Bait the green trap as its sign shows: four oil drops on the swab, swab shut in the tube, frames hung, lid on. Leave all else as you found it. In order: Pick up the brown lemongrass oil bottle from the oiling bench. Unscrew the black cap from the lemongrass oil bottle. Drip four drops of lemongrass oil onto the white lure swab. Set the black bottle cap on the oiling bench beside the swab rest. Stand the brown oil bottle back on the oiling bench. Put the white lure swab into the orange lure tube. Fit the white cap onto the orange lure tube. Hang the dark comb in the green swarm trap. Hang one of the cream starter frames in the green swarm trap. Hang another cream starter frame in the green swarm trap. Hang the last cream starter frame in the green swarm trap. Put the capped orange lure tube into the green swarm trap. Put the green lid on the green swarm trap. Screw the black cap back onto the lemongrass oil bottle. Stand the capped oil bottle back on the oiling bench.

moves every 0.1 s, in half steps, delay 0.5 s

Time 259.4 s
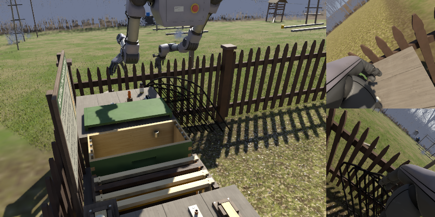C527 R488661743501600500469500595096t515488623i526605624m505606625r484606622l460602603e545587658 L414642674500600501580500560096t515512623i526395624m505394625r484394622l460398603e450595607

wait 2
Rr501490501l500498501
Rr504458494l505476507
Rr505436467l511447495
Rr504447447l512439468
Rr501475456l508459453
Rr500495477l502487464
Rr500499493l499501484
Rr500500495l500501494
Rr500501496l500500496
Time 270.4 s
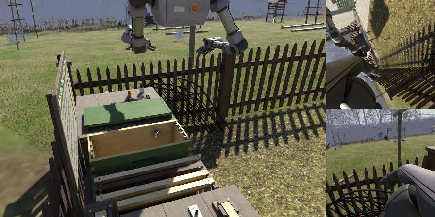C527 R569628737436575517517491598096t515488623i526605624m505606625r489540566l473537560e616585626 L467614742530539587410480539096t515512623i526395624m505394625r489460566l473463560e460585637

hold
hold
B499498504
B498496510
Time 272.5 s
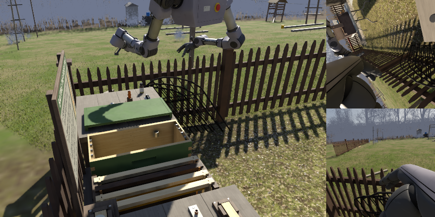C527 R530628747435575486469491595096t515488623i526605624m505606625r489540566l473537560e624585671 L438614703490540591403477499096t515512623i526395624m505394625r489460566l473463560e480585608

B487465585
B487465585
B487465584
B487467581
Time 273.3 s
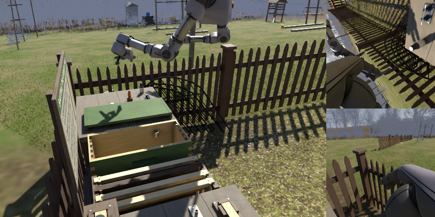C527 R490628738450575456427491568096t515488623i526605624m505606625r489540566l473537560e609585716 L430614655447540575415477452096t515512623i526395624m505394625r489460566l473463560e513585592

B489473565
B490476560
B491478556
B492480551
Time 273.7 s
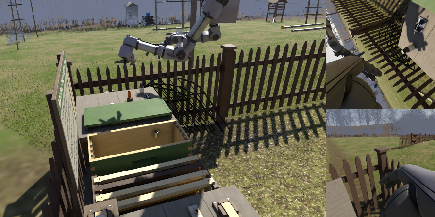C527 R473628726462575446413491549096t515488623i526605624m505606625r489540566l473537560e594585733 L435614632431540560429477434096t515512623i526395624m505394625r489460566l473463560e530585590

B492482545
B493484538
B494486533
B496490525
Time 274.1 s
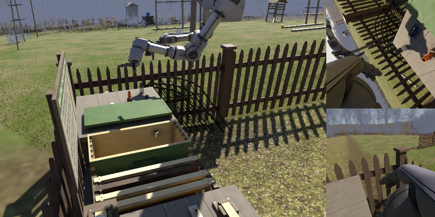C527 R463628715473575439406491532096t515488623i526605624m505606625r489540566l473537560e580585744 L443614615421540546442477421096t515512623i526395624m505394625r489460566l473463560e544585592

B497493519
B498495513
hold
hold
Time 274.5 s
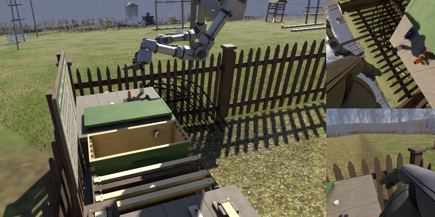C527 R457628707480575437402491520096t515488623i526605624m505606625r489540566l473537560e570585750 L449614605416540537452477415096t515512623i526395624m505394625r489460566l473463560e552585594

hold
hold
hold
R500502500 L500502500
